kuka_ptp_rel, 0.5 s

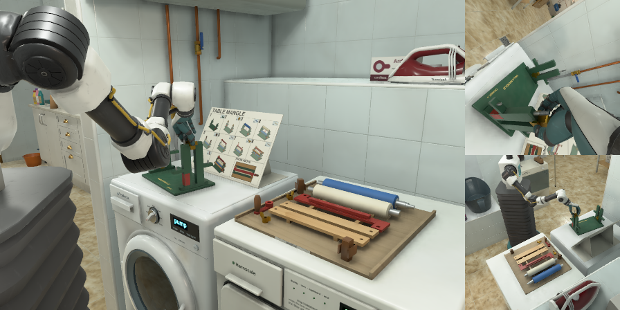R joints 41 17 76 19 -73 -44, 648 -376 1041, 24 -36 -90, 85 52 2, 24, tips 15 28 124, 21 67 125, 4 67 126, -13 61 121, -28 63 109. Torso joints 443. Base. Camera -565 -399 1306, 96 -11 -26, -12 -99 -2

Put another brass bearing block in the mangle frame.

PTP_REL {A1 -10.19, A2 -6.03, A3 2.61, A4 -18.41, A5 18.65, A6 -3.63}
GRIP(7.9)
SET_ring({ring_x 0.4, ring_y -1.9, ring_z -0.3})
